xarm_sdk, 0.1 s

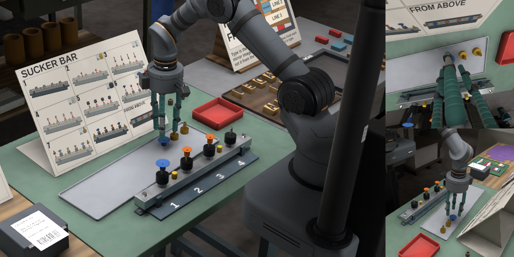R 612 -72 61, -2 0 -100, 55 -84 -1, 48. Camera -468 1065 1046, 55 -64 -53, -74 -67 5
arm.set_servo_cartesian([611.8, -71.6, 60.9, -179.5, 1.0, 33.2])
arm.set_gripper_position(320)

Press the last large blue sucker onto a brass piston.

arm.set_servo_cartesian([613.1, -71.4, 44.4, -180.0, 0.3, 33.2])
